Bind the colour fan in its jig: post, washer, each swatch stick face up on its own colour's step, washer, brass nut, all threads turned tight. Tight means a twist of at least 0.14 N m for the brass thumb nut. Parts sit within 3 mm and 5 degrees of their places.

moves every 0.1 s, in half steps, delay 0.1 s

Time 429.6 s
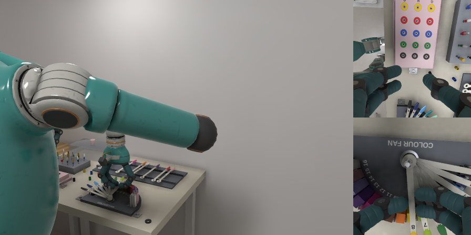C513 R453606463499600500406500533007t500487630i512511631m488511631e514547419 L391580479500600500543500590029t500524646i512478647m488478647e321501497

hold
R501488502499502498500
R501468504499502496500
R502458528498504494500t500502499i500499499m500499499
R509466566497506492500t500504498i500497498m500497498
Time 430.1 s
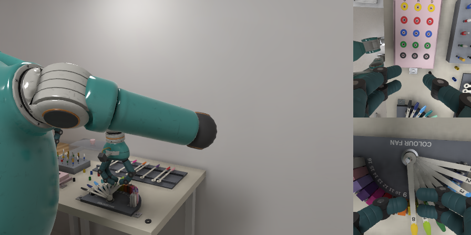C513 R453601463501600500406501534010t500486630i512513631m488513631e514546421 L391580479500600500543500590029t500524646i512478647m488478647e321501497

R515480599495508489500t500502500i500499500m500499500
R517492617495508489500t500502499i500498499m500498499
R518500621495508489500t500502499i500498499m500498499
R519504623497508488500t500499501i500500501m500500501
R517512612498506489500
